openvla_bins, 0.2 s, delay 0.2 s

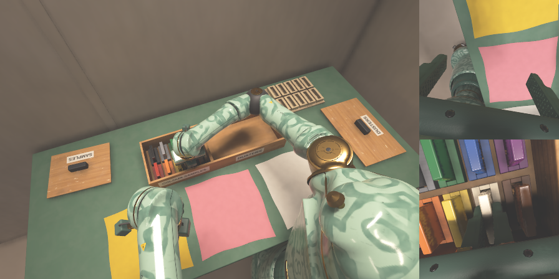R -79 81 932, -4 32 95, 94 -30 15, 12. L -83 234 584, 4 54 84, 9 -84 54, 110. Base. Camera 870, -4 -54 -84

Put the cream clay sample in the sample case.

128 127 127 128 128 128 62 128 128 128 128 128 128 255 128 128 128
